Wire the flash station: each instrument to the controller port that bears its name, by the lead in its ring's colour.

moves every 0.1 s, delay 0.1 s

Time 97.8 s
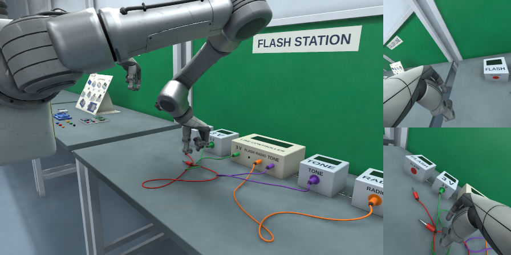C515 R502580470497600503577500563009t517533622i518569624m507547580r489543571e525476396 L442532523505600498484499401009t517467622i518431624m507453580r489457571e361465540

hold
hold
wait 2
R500499498
R500500497
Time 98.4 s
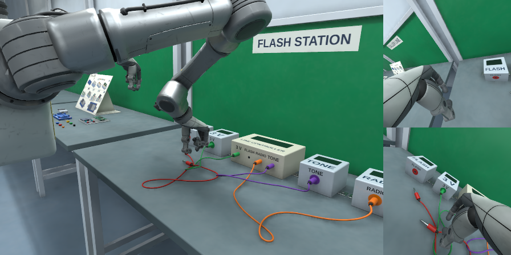C515 R502580470497600504577500564009t517533622i518569624m507547580r489543571e525476397 L442532523505600498484499401009t517467622i518431624m507453580r489457571e361465540

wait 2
R500499499
hold
R497501503499501500500
R492506509498503499500
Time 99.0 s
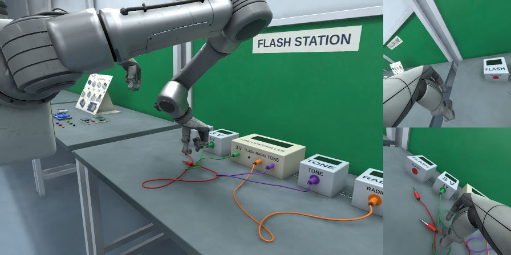C515 R502580470497600504577500564009t517533622i518569624m507547580r489543571e525476396 L442532523505600498484499401009t517467622i518431624m507453580r489457571e361465540

R487512515497505498500
R484517518496506497500
R485519516496505497500
R490520510498503498500
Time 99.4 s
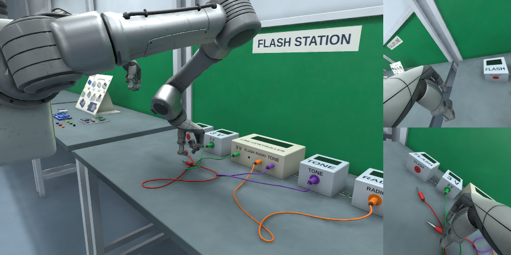C515 R498585476499600500581501559009t517533622i518569624m507547580r489543571e521480408 L442532523505600499484499401009t517467622i518431624m507453580r489457571e361465540

R496518504
R499514500
R500509498
R500504499
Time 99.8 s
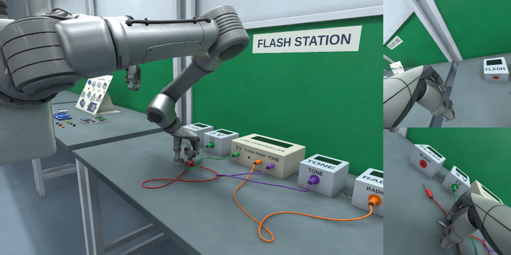C515 R495593479501600498583501556009t517533622i518569624m507547580r489543571e518487414 L442532523505600498484499401009t517467622i518431624m507453580r489457571e361465540

R500500498
R502499495
R505499490
R508499487
